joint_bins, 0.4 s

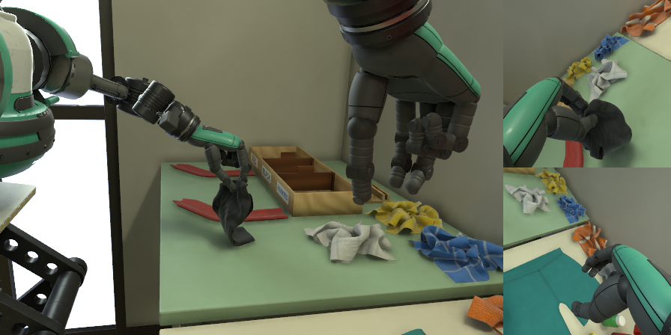R joints -4 103 23 101 112 -61 -12, 503 -380 278, -1 1 -100, 89 45 0, 49, tips 15 15 125, 23 79 126, 6 79 126, -10 40 66, -22 39 59. L joints 73 46 -80 136 19 -92 84, 452 69 131, 27 -1 -96, -96 0 -27, 0, tips 20 -44 122, 17 -59 126, 5 -50 123, -10 -43 56, -22 -42 51. Torso joints 220. Base. Camera 312 -685 377, 22 94 -26, 98 -21 4

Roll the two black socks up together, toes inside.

128 128 128 128 128 128 128 131 128 128 128 128 128 128 128 128 128 128 128 128 128 128 128 127 137 127 138 123 136 124 0 128 128 128 128 128 128 128 128 128 128 128 128 128 128 128 128 128 128 128
